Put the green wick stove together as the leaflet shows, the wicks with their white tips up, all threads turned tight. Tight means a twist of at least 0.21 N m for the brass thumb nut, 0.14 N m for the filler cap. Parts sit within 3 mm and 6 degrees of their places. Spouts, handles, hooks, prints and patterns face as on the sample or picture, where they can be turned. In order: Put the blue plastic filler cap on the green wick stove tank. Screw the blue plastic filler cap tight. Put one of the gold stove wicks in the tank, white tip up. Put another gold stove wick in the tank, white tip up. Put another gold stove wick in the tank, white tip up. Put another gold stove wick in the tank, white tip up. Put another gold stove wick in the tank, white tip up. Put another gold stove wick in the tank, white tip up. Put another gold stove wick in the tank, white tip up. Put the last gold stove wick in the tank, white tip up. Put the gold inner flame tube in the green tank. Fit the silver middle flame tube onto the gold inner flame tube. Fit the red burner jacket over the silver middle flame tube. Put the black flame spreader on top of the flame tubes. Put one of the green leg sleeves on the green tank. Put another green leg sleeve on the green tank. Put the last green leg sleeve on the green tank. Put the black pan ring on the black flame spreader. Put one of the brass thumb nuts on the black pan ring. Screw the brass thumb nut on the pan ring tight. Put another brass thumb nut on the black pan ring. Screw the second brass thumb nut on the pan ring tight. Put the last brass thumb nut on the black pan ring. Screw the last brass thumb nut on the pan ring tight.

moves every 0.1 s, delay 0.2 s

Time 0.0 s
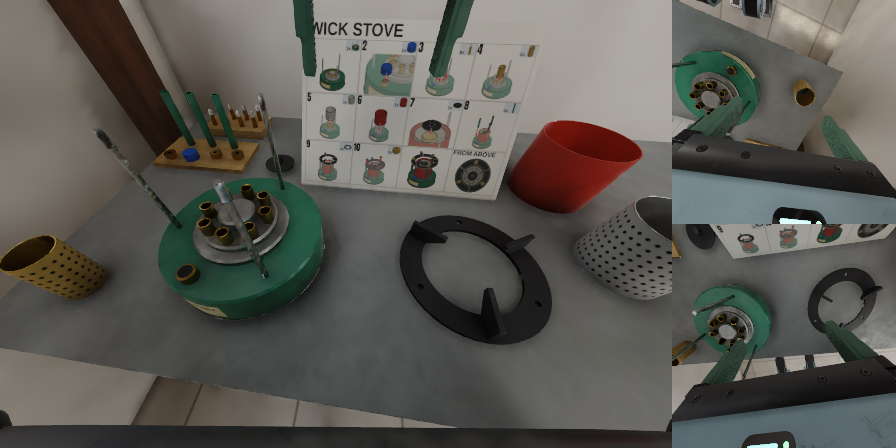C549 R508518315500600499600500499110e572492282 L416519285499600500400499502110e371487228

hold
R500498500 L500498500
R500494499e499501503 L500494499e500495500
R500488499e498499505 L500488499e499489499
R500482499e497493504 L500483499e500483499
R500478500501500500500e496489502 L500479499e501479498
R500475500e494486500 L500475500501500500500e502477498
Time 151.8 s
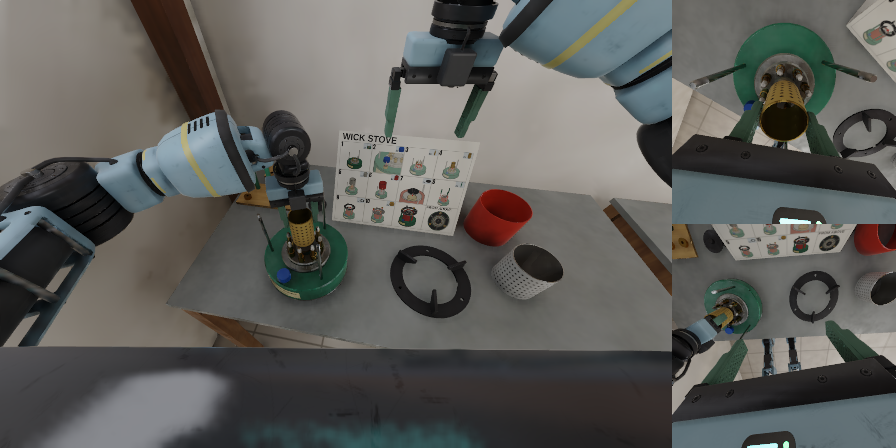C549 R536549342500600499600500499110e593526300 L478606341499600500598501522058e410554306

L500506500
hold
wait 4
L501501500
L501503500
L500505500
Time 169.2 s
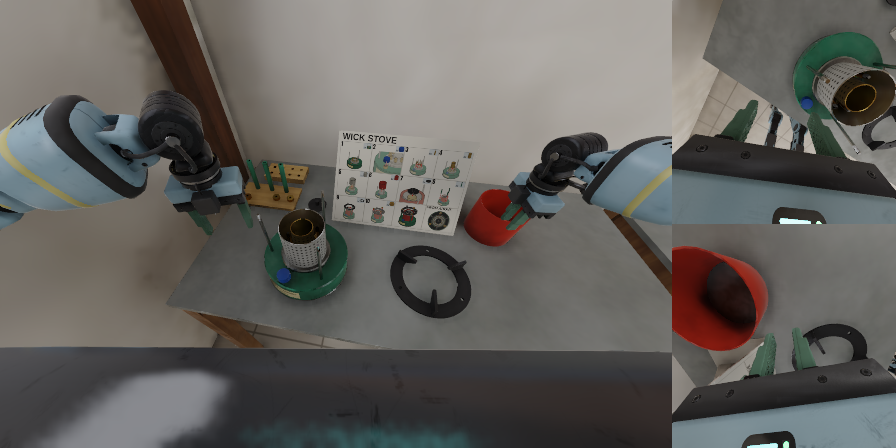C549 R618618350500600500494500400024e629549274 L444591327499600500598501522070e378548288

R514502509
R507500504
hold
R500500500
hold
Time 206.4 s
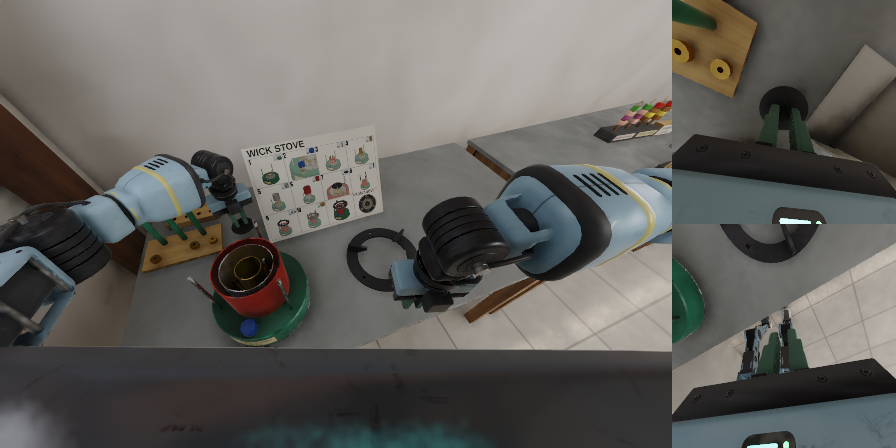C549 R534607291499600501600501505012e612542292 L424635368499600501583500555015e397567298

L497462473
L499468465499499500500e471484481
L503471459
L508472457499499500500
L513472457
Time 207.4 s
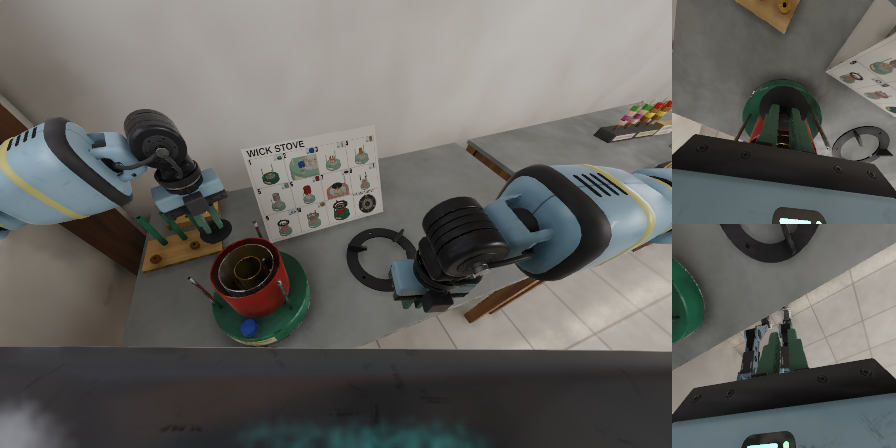C549 R534607291499600501600501505012e612542292 L431599332498600501582501557015e373552282

L529475470e507488510
L529482476
L526492482499499500500
L521509488
L516524491
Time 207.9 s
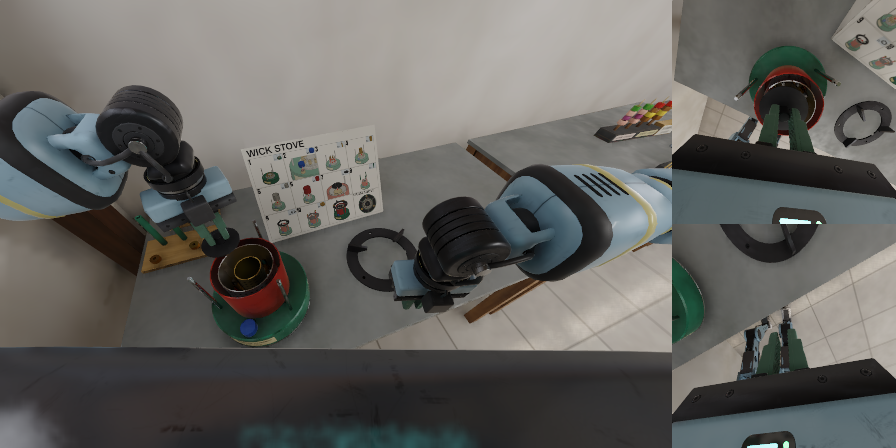C549 R534606291499600501600501505012e612542292 L445586315498600501581501559015e375546285

L509530494500500499500
L504529497
L501521499
L501513500
L500506500
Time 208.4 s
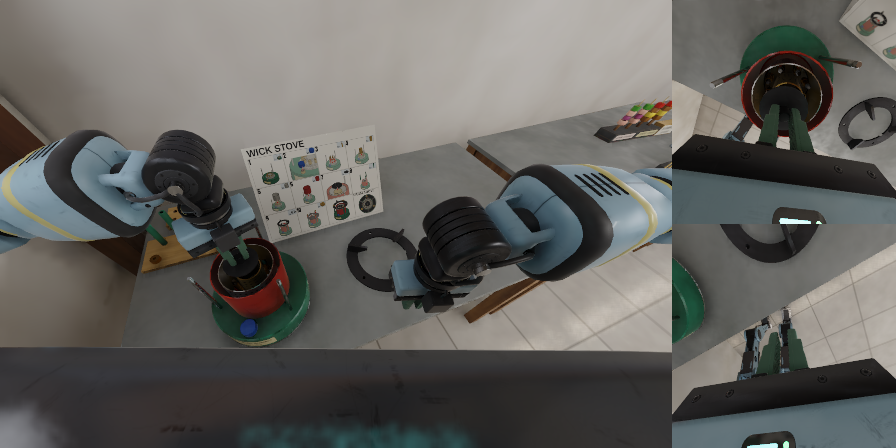C549 R534606291499600501600501505012e612542292 L451599312499600500580501560015e378552288

hold
hold
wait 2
L500501501
L501503502
L501504502
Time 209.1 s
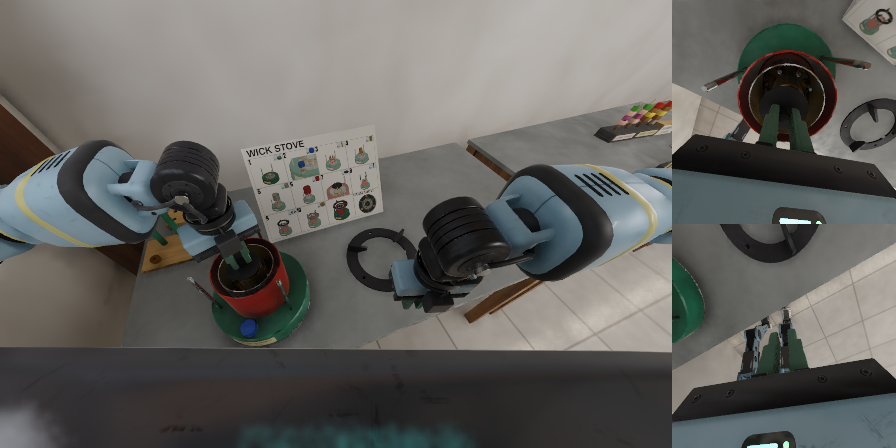C549 R534606291499600501600501505012e612542292 L451601312499600500580501560015e378554287

L501505502
L501505502
L501505501
L500505500
L500506500
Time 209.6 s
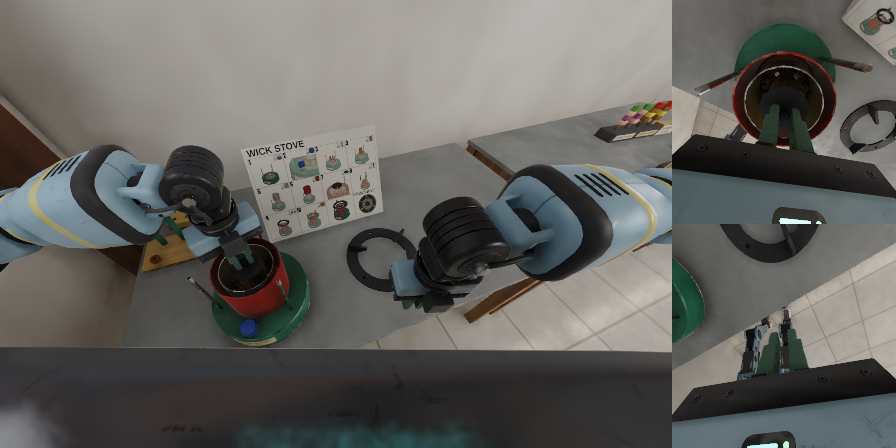C549 R534606291499600501600501505012e612542292 L451604313499600500580501560015e379555288

L500505500
L500505500
L500505500
L500500500
hold
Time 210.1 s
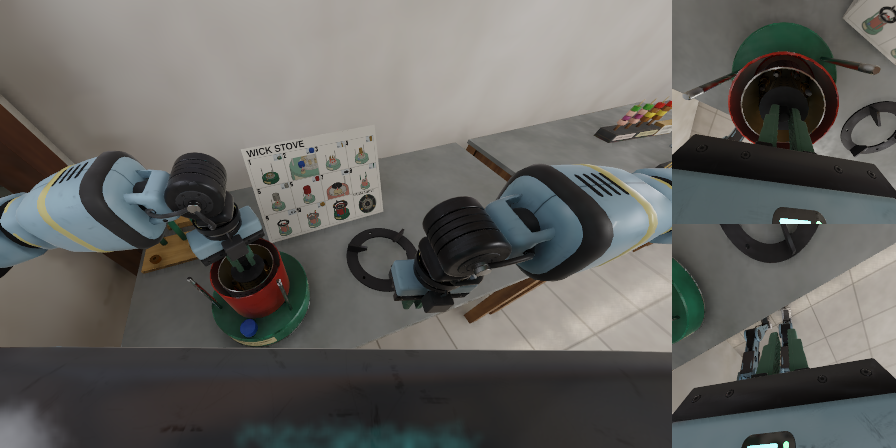C549 R534606291499600501600501505012e612542292 L451606313499600501580500560015e379556287

hold
hold
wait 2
L500500500500500500511
hold
hold
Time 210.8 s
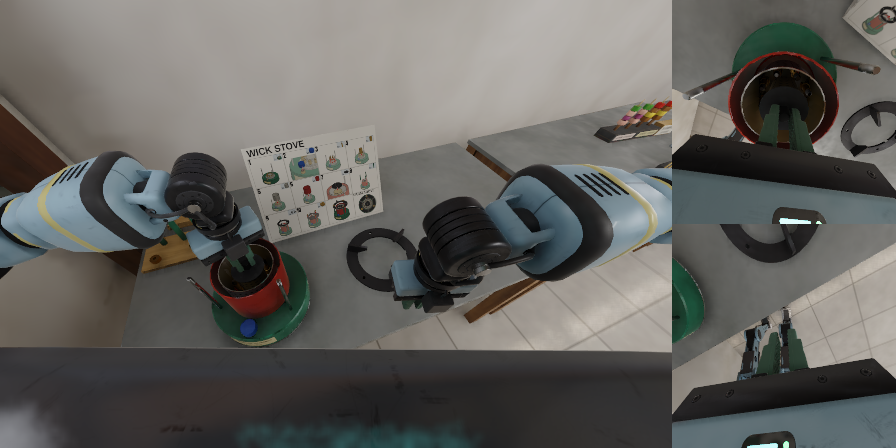C549 R534606291499600501600501505012e612542292 L451606313499600500580501560015e379556287

hold
hold
L500495500
L500489500
L499485501
L498484502500500500504
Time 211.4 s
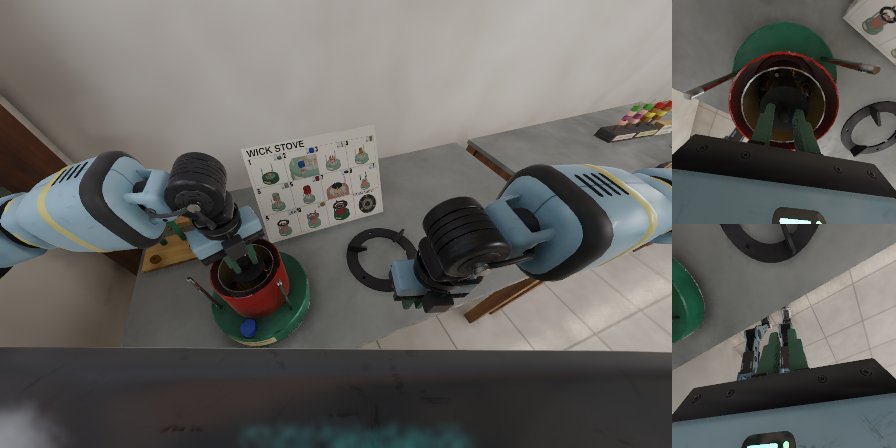C549 R534606291499600501600501505012e612542292 L451605313499600500580501560026e379556287

L490489508
L480497517
L471503525
L465507531
L462509534
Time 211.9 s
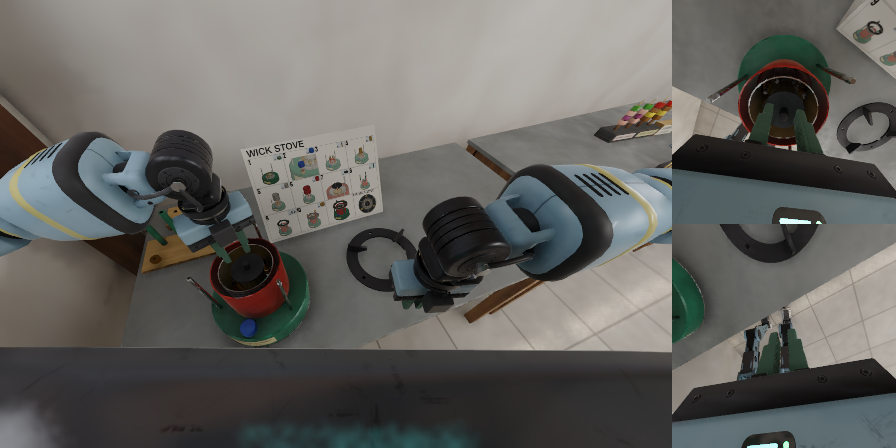C549 R534606291499600501600501505012e612542292 L447599317499600500580501560030e377553286

L461510534
L461510533
L461509534501500500500
L462509534
L462509534e502498503
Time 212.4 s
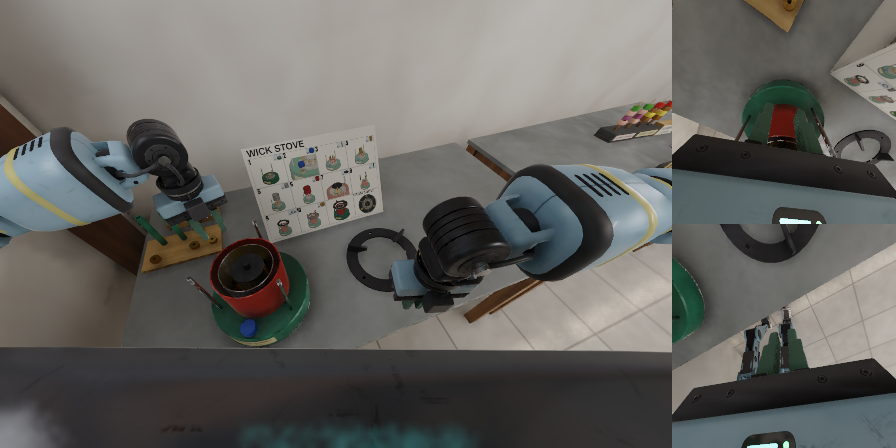C549 R534606291499600501600501505012e612542292 L426604335499600499580501560030e372554281

L462509534e505498506
L462509534e508500509
L462510533
L464509533
L469507529
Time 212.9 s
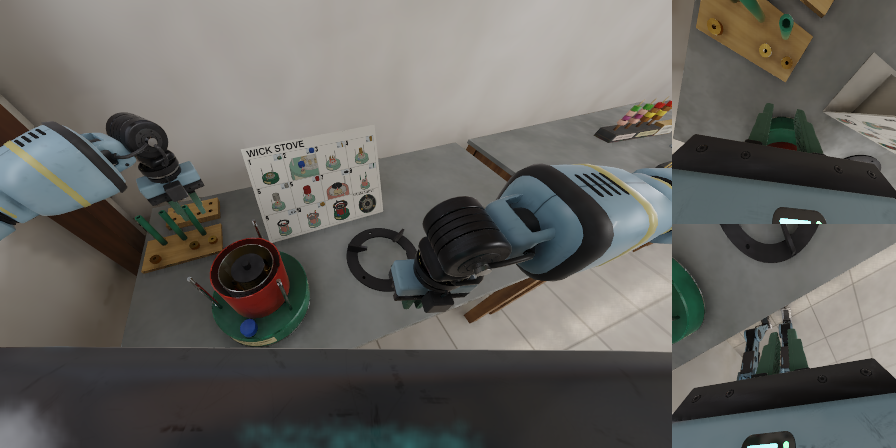C549 R534606291499600501600501505012e612542292 L405609353499600500580501560030e374554283

L475506524
L482505517
L489503511
L495501505
L499500502501500500500
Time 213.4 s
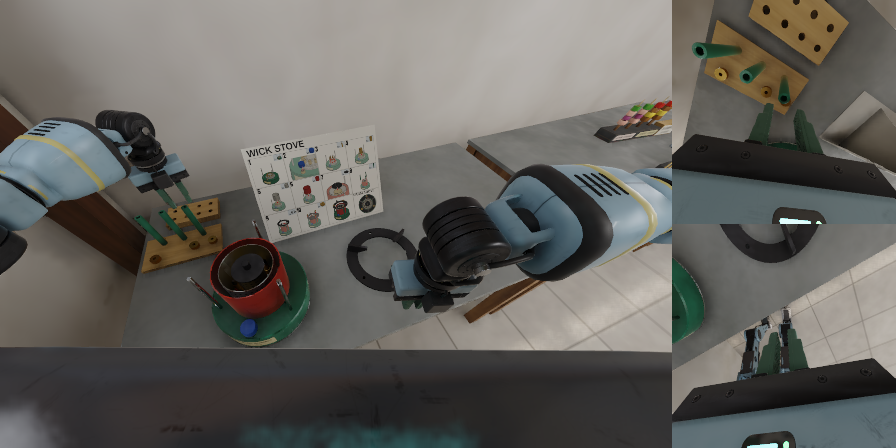C549 R534606291499600501600501505012e612542292 L389613367499600499580501559030e382555291

hold
hold
hold
L500504500
L500509500
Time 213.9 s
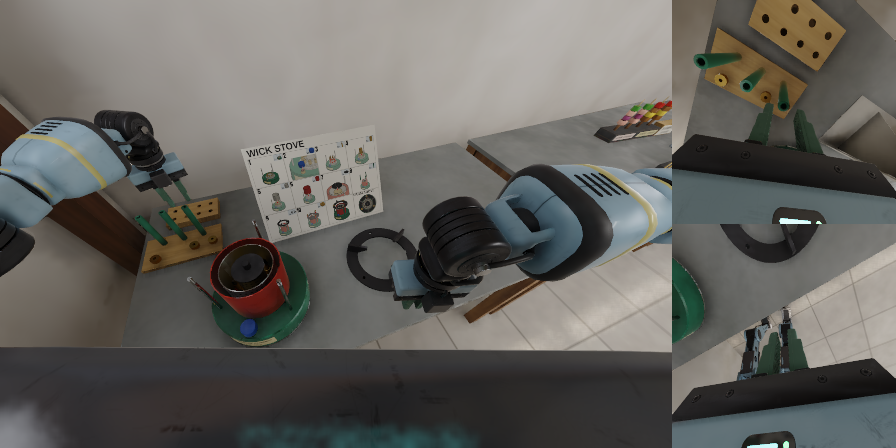C549 R534606291499600501600501505012e612542292 L388613369499600500580501559030e383555291

L500514500
L500516500
L500517500
L500516500
L500513500
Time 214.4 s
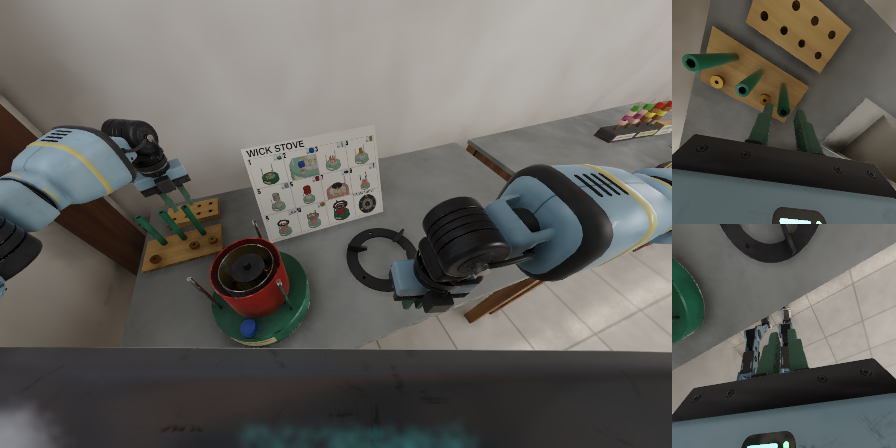C549 R534606291499600501600501505012e612542292 L388619369499600500580501560030e384557292

L500508500
L501504500
hold
L500500500
L500500500500500500479
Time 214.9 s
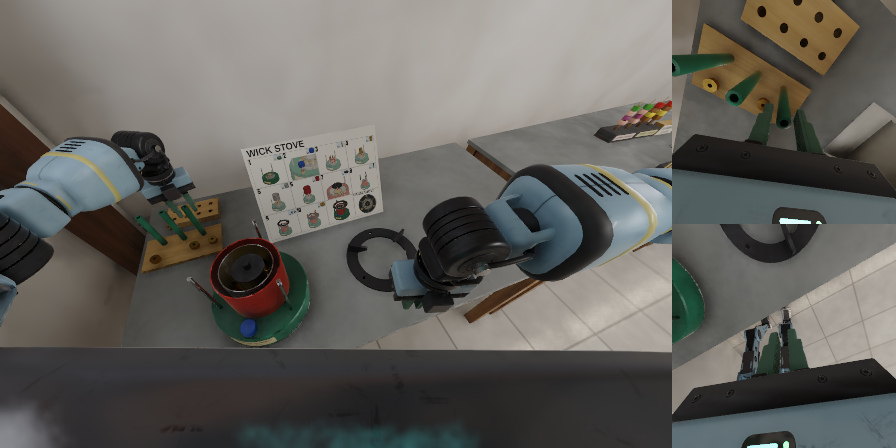C549 R534606291499600501600501505012e612542292 L388625369499600500580501559030e385559292

hold
L500500500
hold
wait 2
L500493500
L500486500
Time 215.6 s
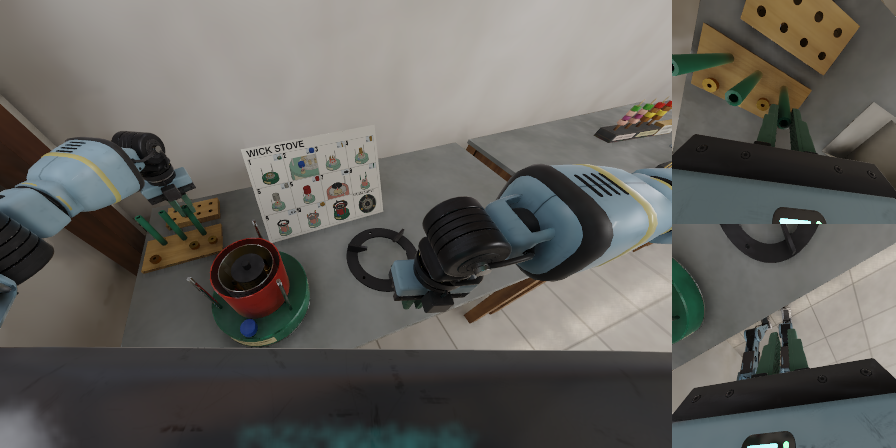C549 R534606291499600501600501505012e612542292 L388625369499600500580501559018e385559292

L500478500
L501474499
L506475497
L512477494499501500500
L523474489499504500500
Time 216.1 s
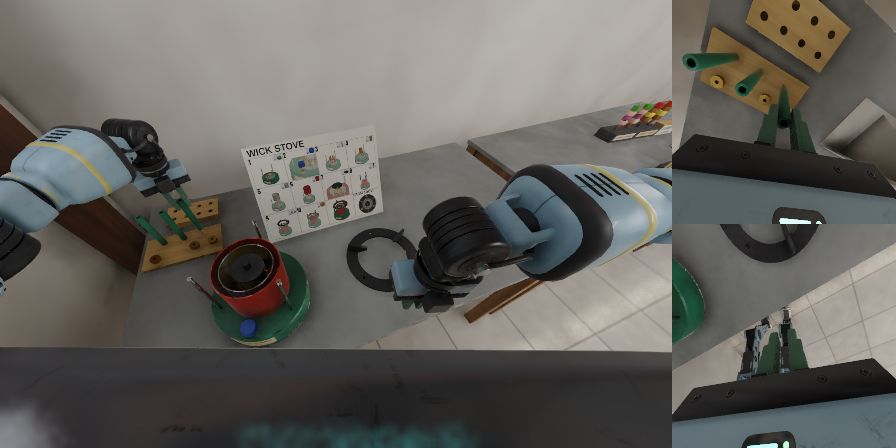C549 R534606291499600501600501505012e612542292 L388616368499600501580500559017e383556291

L532469485500506500500
L536467482500507500500
L538467481499506500500
L539467482499506500500
L539467482499507500500
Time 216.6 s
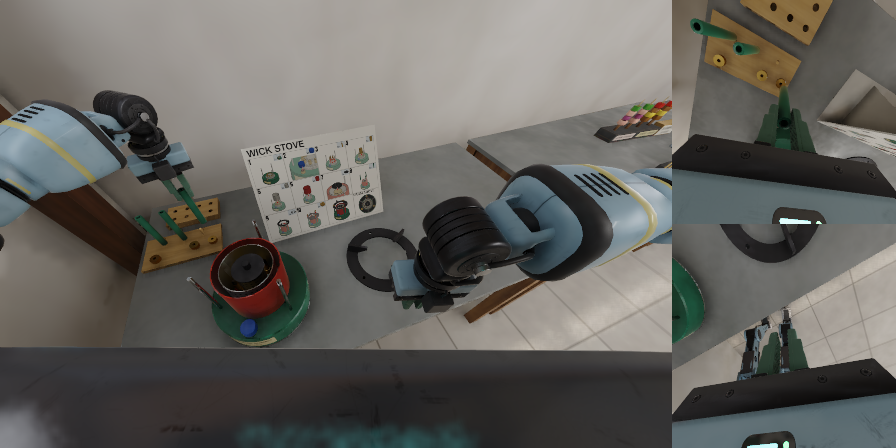C549 R534606291499600501600501505012e612542292 L402601362499600501585501553017e379551288

L539466482499507499500
L539466482500506499500e506485506
L538467482500506500500e507479506
L538467482499506500500e510474508
L539467482499506500500e512471508
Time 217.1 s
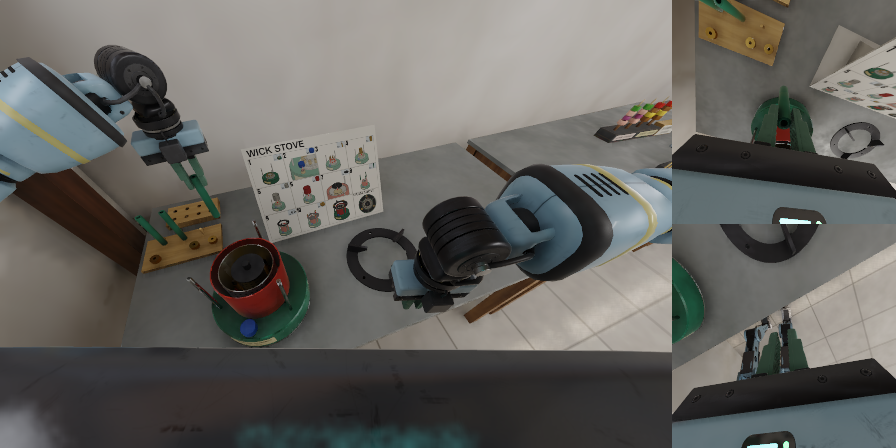C549 R534606291499600501600501505012e612542292 L423583352499600500590501543017e380544290

L538467482500506500500e513470507
L535469483500506500500e515469506
L532474484499506499500e515473505
L527482488499505499500e512478503
L520492491500503500500e509488503
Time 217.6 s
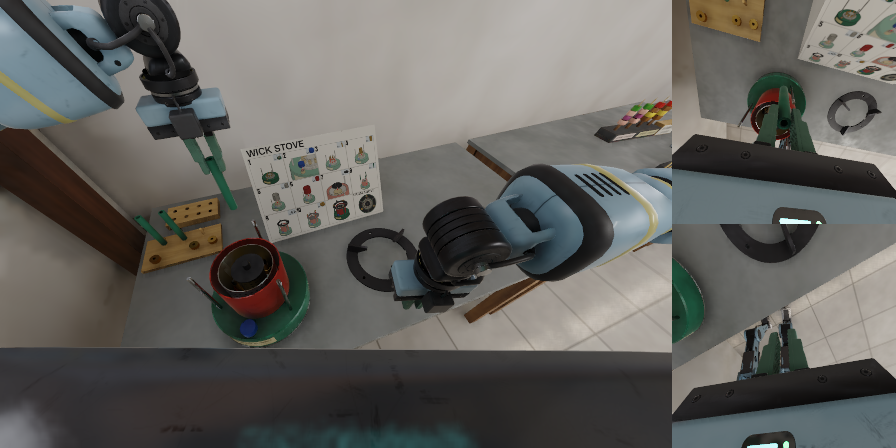C549 R534606290499600501600501505012e612542292 L443565342498600500595502532017e386528293

L511501495e504498502
L504505498e500501500
hold
L500502500
hold
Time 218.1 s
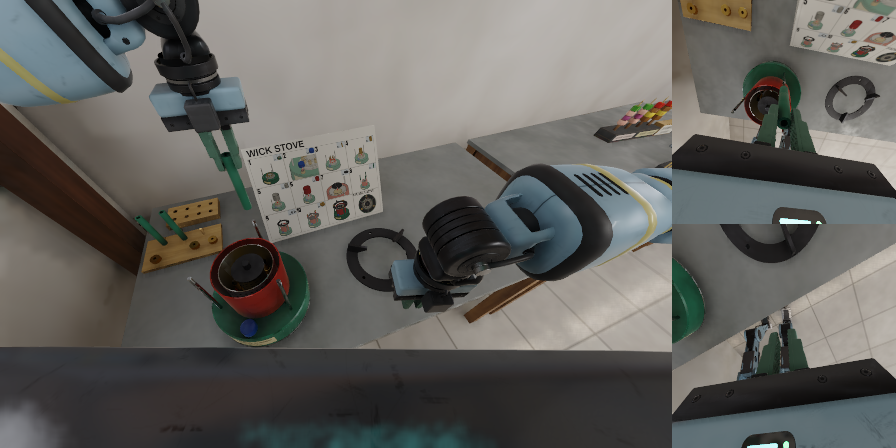C549 R534607291499600501600501505012e612542292 L452561337498600500596501527017e390523295

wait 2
L500504501
L500509502
L499515502
L499518501
L500515500
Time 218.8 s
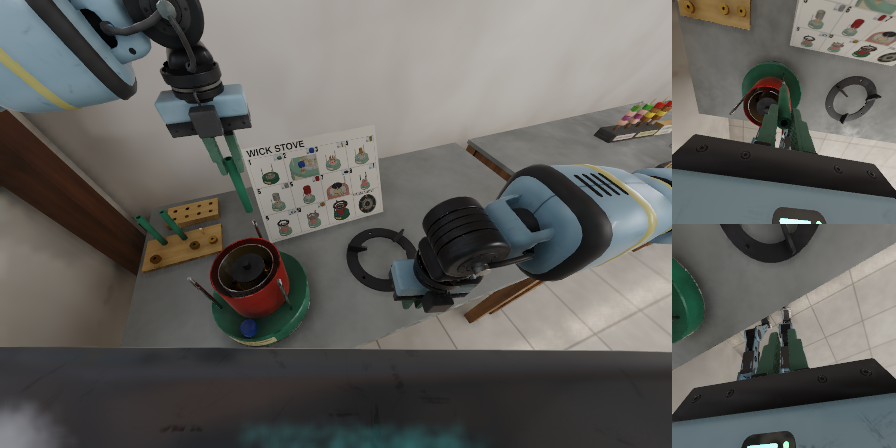C549 R534607291499600501600501505012e612542292 L452564338499600500596501527017e390524295

L500509500
hold
L500501500
hold
hold
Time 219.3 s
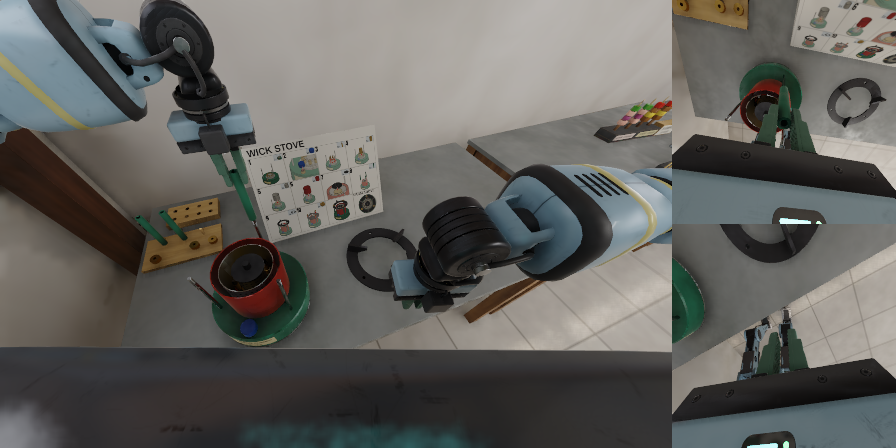C549 R534607291499600501600501505012e612542292 L452570338499600500596501527017e389527295

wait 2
L500501500
L500504500
L500506500
L500506500
L500505500
L500505500
L500505500
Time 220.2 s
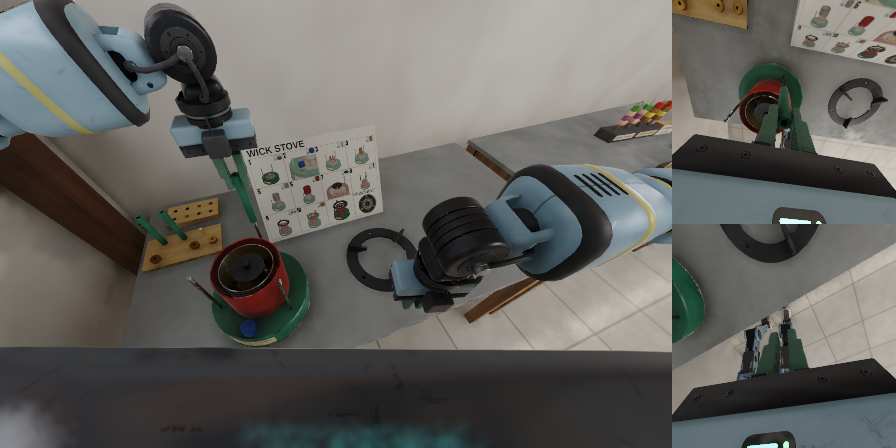C549 R534607291499600501600501505012e612542292 L452572338499600500596501527018e389528295

L500504500
L500502500
hold
hold
L500501500
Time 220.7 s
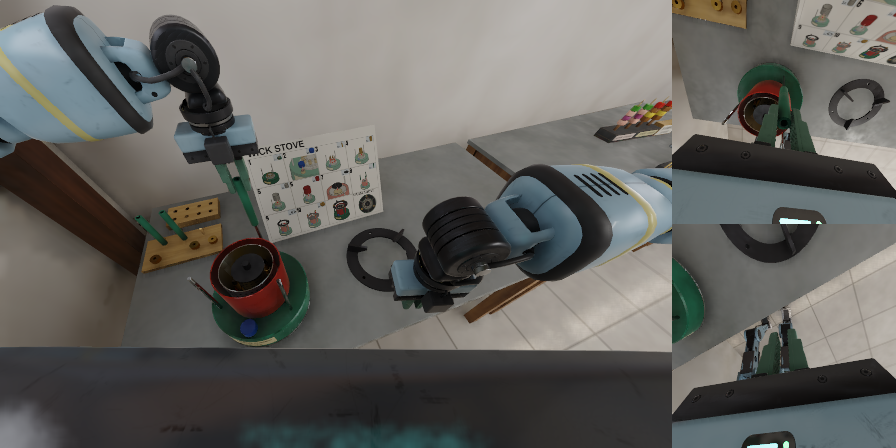C549 R534607291499600501600501505012e612542292 L452575338499600500596501527017e389529295

L500507500
L500515500
L500527500
L500537500
L500543500
L500544501
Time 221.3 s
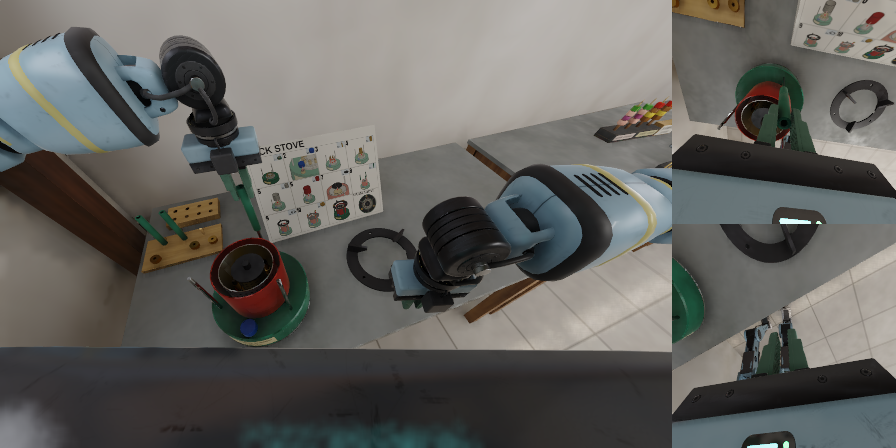C549 R534607291499600501600501505012e612542292 L452581338499600500596501527017e388533296

L500542501
L500536501
L501527502
L501518502
L501512501
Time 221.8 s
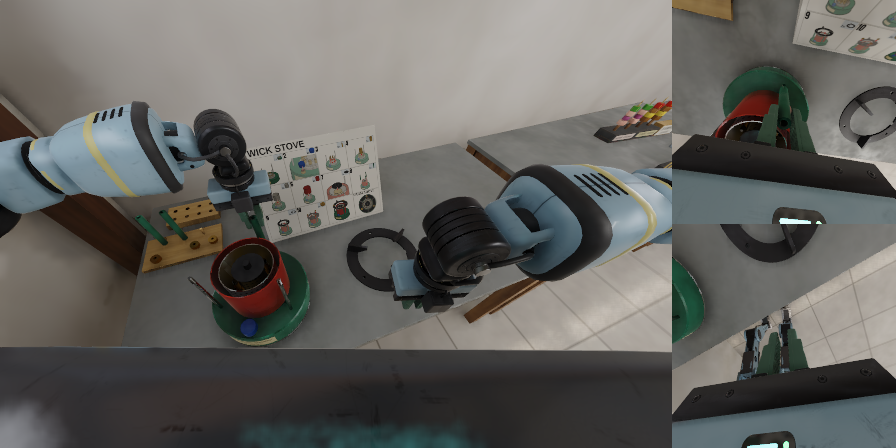C549 R534607291499600501600501505012e612542292 L452604338499600500596501527017e388543296

L500509501
hold
hold
L501500501500500500511
hold
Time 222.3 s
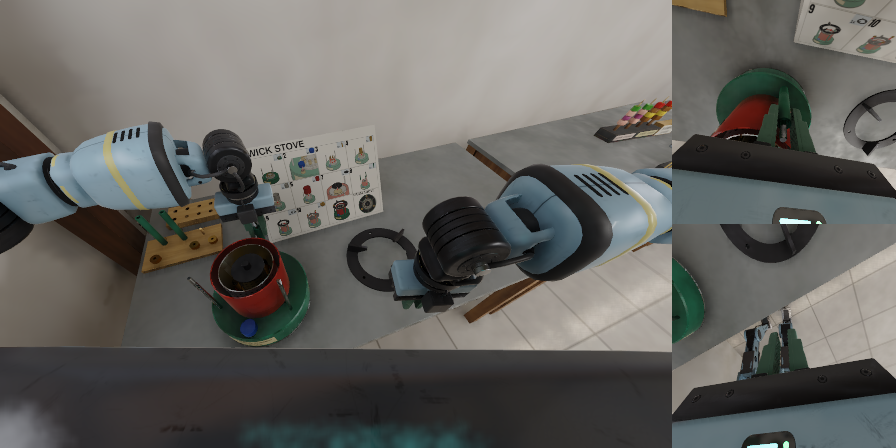C549 R534607291499600501600501505012e612542292 L452610337499600500596501527018e388547296

hold
hold
L499498500
L499493500
L500487500
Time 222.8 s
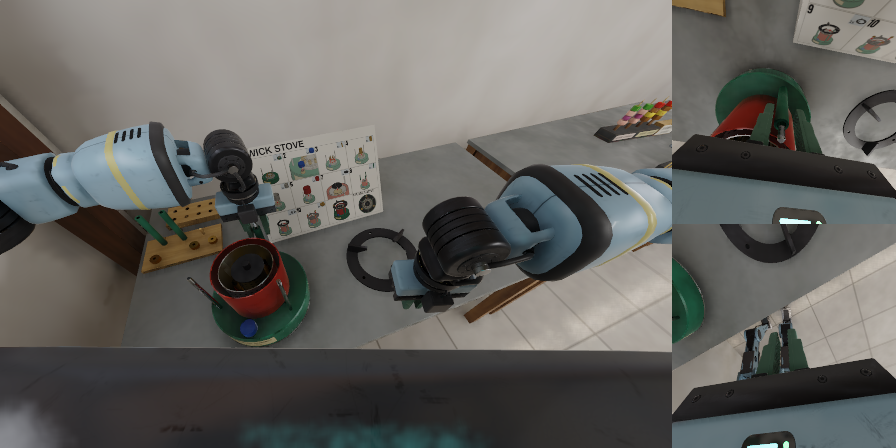C549 R534607291499600501600501505012e612542292 L452610338499600500596501527029e388547296

L500477500
L500470500
L497467501
L491469503500502500500
L477474508500510500500
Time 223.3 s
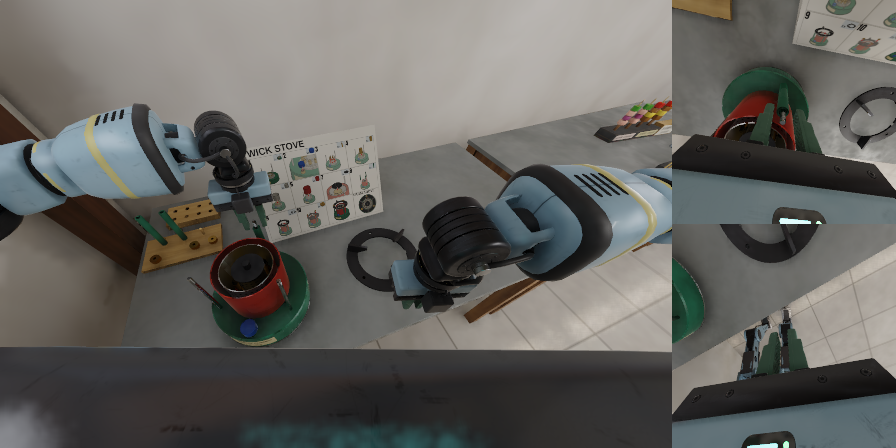C549 R534607291499600501600501505012e612542292 L452601338499600500596501527029e388542296

L464481512499519500500
L455490515500521500500
L452498516500520499500e482498484
L451504516500523500500
L451507516500526500500
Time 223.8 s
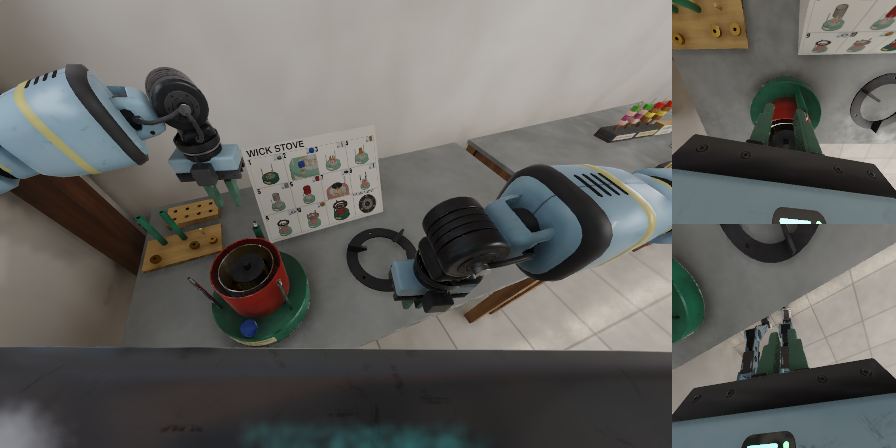C549 R534607291499600501600501505012e612542292 L437589343499600500600501505029e381538291

L452511516500526500500
L453514516501525500500
L453516515501524500500
L453518515500523500500
L455521515500522501500
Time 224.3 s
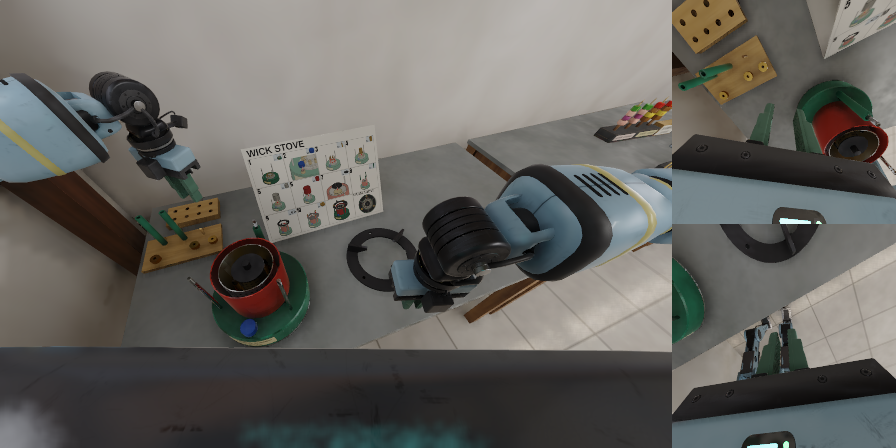C549 R534607291499600501600501505012e612542292 L411593352499600500592501460029e374541284

L457523515501522501500
L459524514501521500500
L461525513501519500500
L467523511500516500500
L475519509500512501500
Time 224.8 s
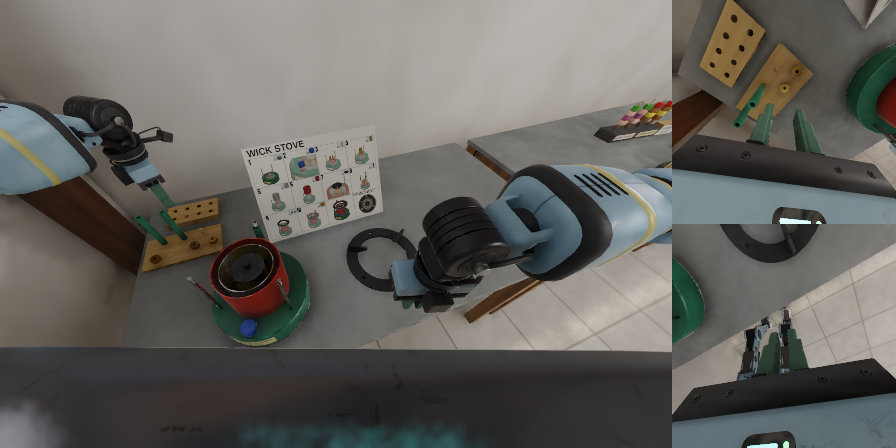C549 R534607291499600501600501505012e612542292 L386605360499600500568500427029e374546284

L484512506501508501500
L490507503501505500500
L496503502500503500500
hold
L500500500
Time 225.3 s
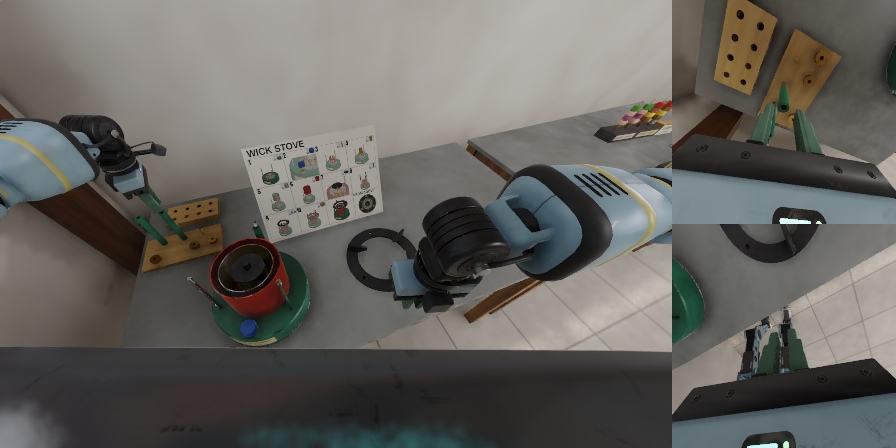C549 R534607291499600501600501505012e612542292 L374614364499600500552501414029e377550287

hold
hold
hold
L500504500
L500509499
L500513498
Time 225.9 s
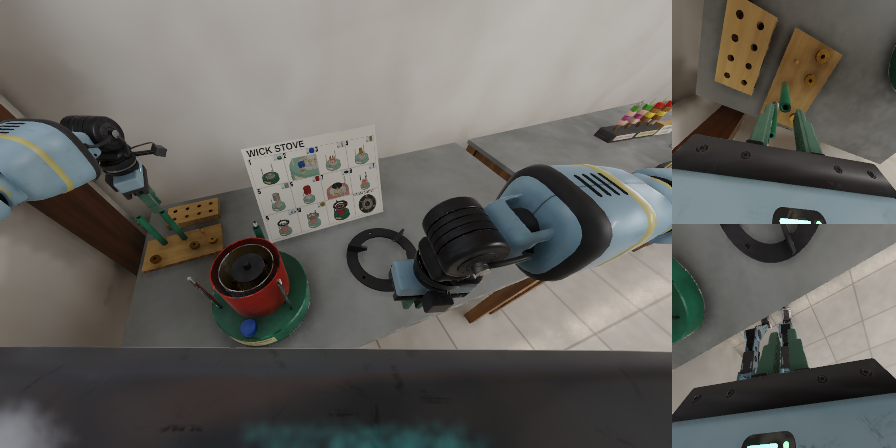C549 R534607291499600501600501505012e612542292 L374614364499600500551500414029e378550288

L500515499
L500516500
L500516500
L500512500
L500508500
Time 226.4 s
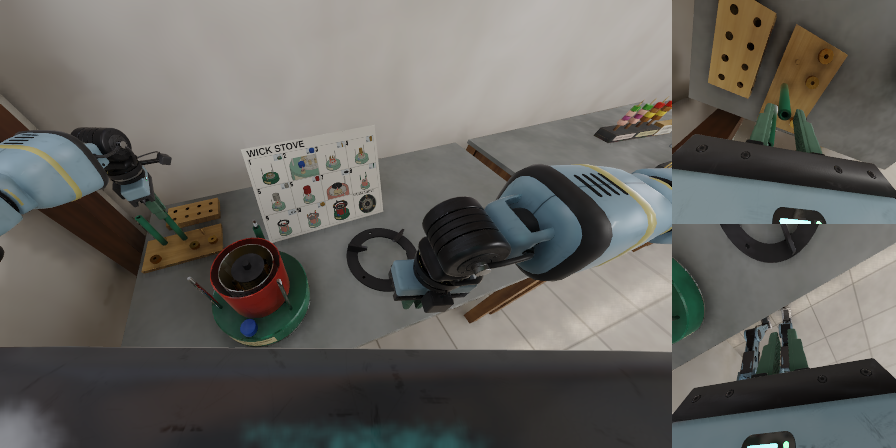C549 R534607291499600501600501505012e612542292 L374621364499600500551500414029e379553288

hold
hold
L500500500500500501481
L500500500
hold
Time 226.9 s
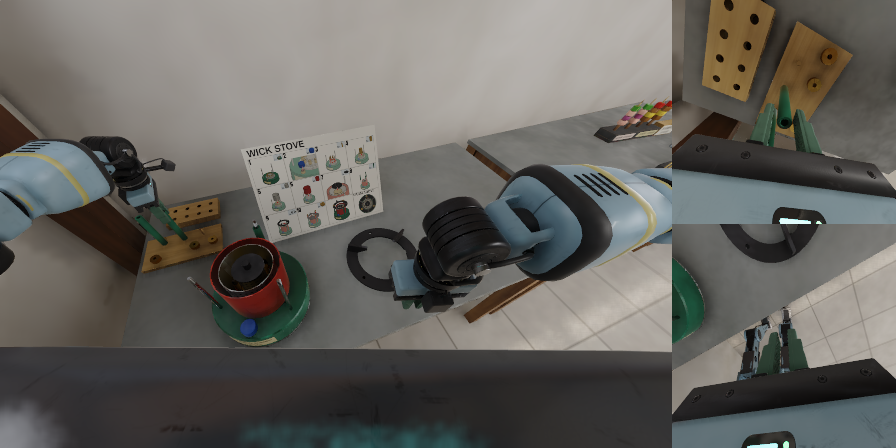C549 R534607291499600501600501505012e612542292 L374625364499600500551500414029e379555288

hold
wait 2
L500493500
L500486500
L500479500
L501476499e495486497
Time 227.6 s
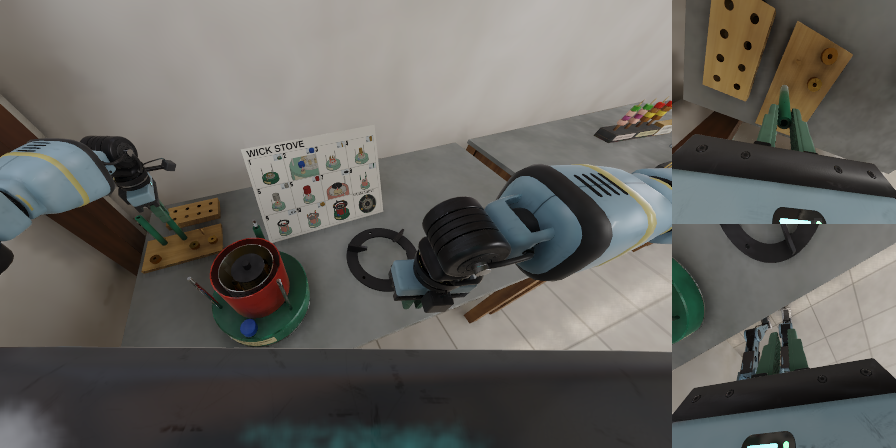C549 R534607291499600501600501505012e612542292 L374624364498600500551501414017e379554288

L504477496
L507481492500502500500
L510483488500512499500
L514482484500523499500
L521477477500532500500
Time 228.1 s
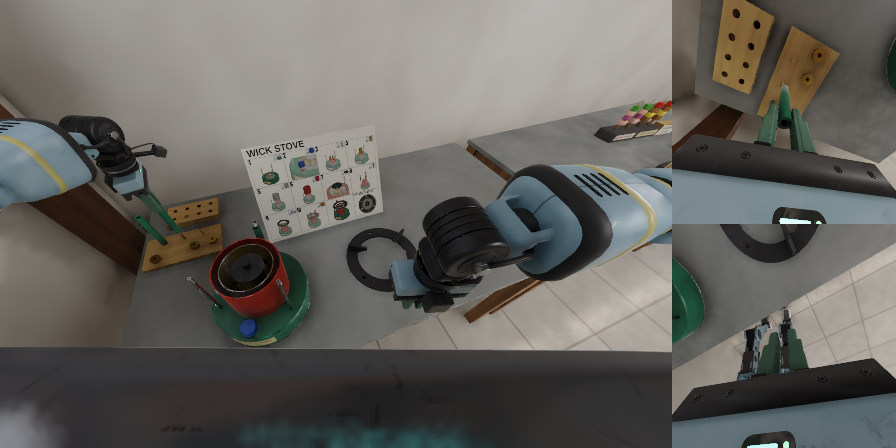C549 R534607291499600501600501505012e612542292 L375612362498600500550501413017e375548285

L527473471499538500500
L530471468499540500500
L530471467499539500500
L529471467499539500500
L530471467498539499500e492489486
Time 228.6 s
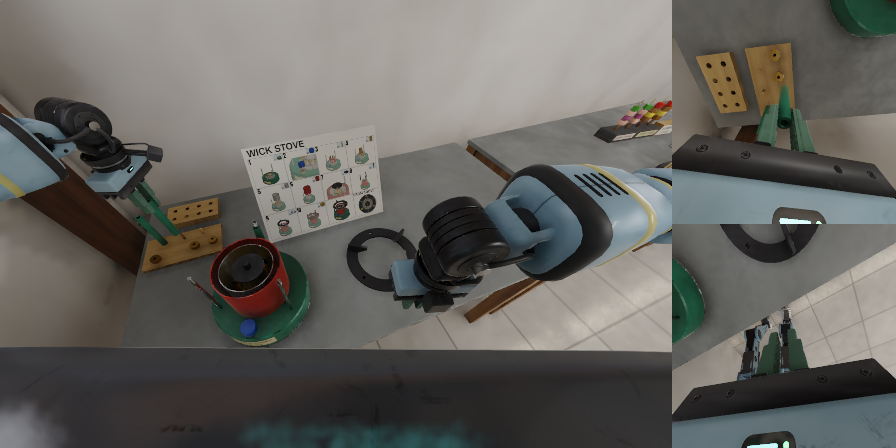C549 R534607291499600501600501505012e612542292 L387599349498600501491501400017e366543274

L531470467498539499500e495488490
L530470467499539500500
L530470468499539500500
L530471467499539500500
L530470467499539500500
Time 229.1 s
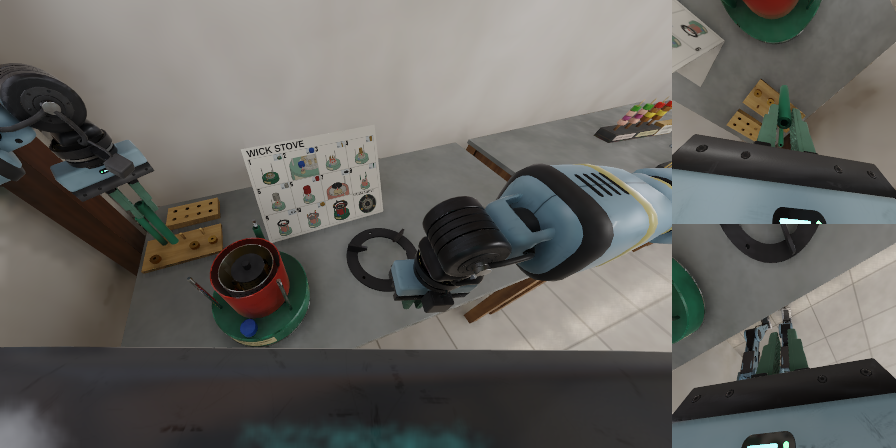C549 R534606291499600501600501505012e612542292 L403583331498600501427499432017e362538266

L530470467498540499500
L531471468498540499500e503488504
L529472470499538500500e505485506
L524477475499534500500
L519484480499529500500
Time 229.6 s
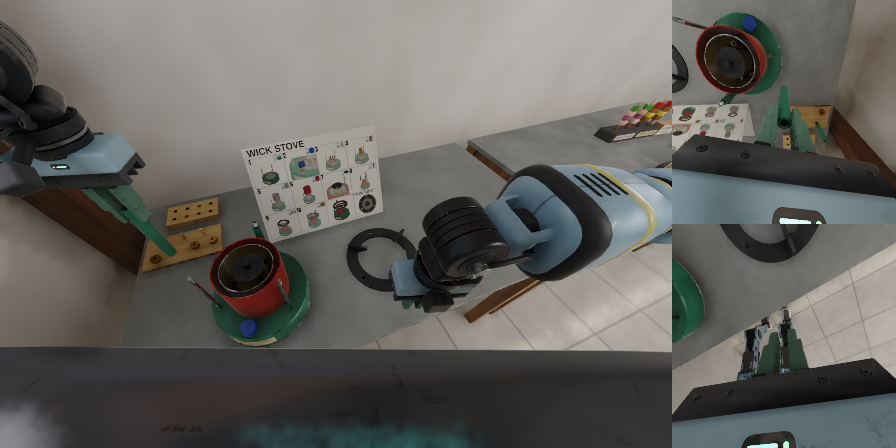C549 R534607291499600501600501505012e612542292 L419567312498600501400498500017e362533266

L514492485499520499500
L511498489499510499500
L507504494499504500500
L503507498
L501505500
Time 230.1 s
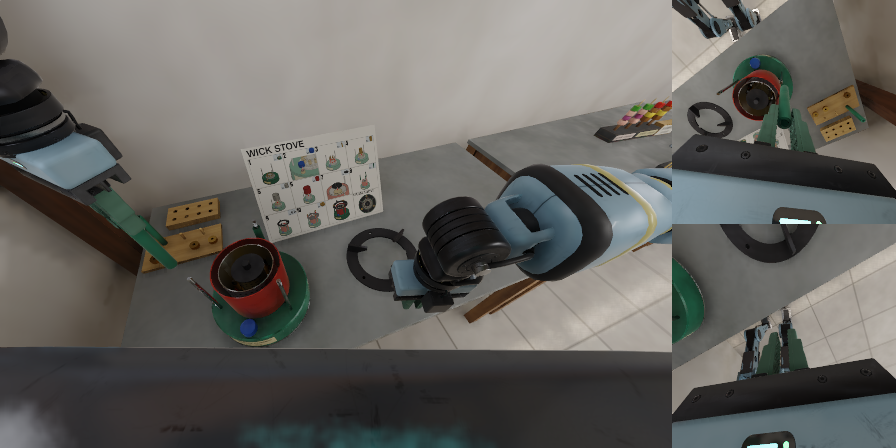C549 R534607291499600501600501505012e612542292 L429560302498600500410499543017e364530269

L500502500
hold
hold
hold
L500504501
L501509501
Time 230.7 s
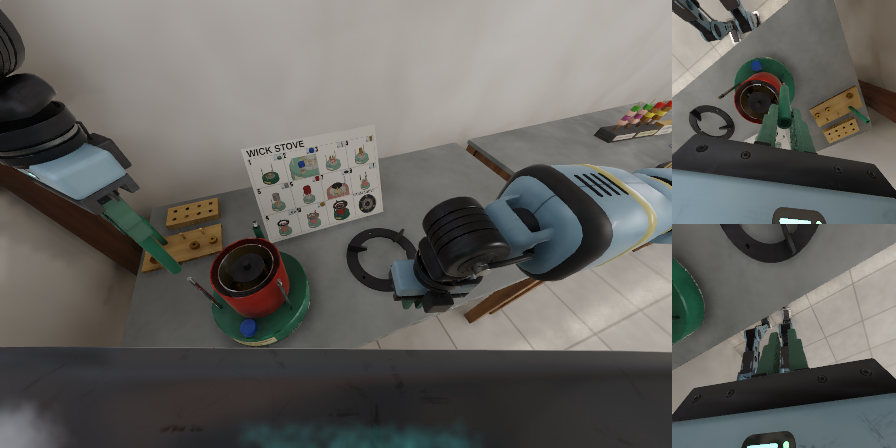C549 R534607291499600501600501505012e612542292 L429562301498600500410499544017e364530269

L502515501
L502518501
L501515501
L500509500
L500504500
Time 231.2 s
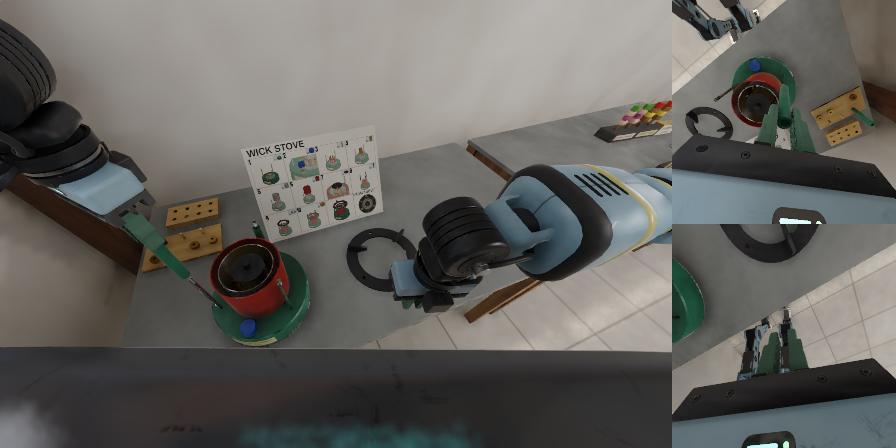C549 R534607291499600501600501505012e612542292 L430569302498600500410498544017e364533269

hold
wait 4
L501501500
L501503500
L500505500
L500506500
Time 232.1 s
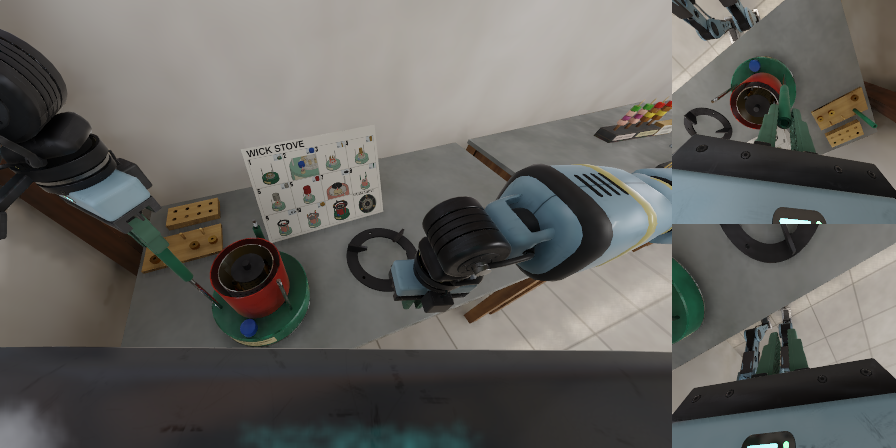C549 R534607291499600501600501505012e612542292 L430571302498600500410499544017e364534269

L500506500
L500505500
L500505500
L500504500e499498498
hold
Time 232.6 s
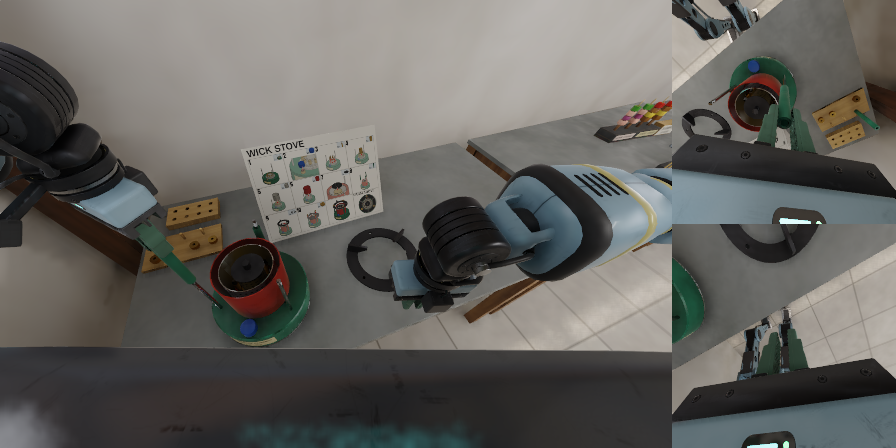C549 R534607291499600501600501505012e612542292 L430574302498600500410498544017e363535269

L501500500
hold
hold
L500504500
L500510500
